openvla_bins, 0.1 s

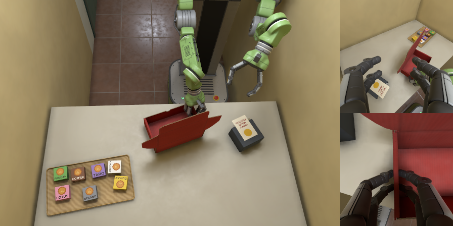R 124 11 1367, 9 72 69, -93 31 -20, 4, tips 18 -10 146, 18 10 147, -18 10 146, -18 -10 146. L 268 -97 1061, -46 84 28, -83 -52 20, 68, tips 18 42 147, 18 -42 147, -18 -42 147, -18 42 147. Base. Camera 1288, 5 -43 -90

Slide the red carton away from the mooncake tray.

128 128 128 128 128 128 0 128 123 130 128 136 132 128 136 132 128 120 132 128 128 128 128 128 128 138 128 128 128 128 128 128 128 128 128 128 128 128 128 128 128
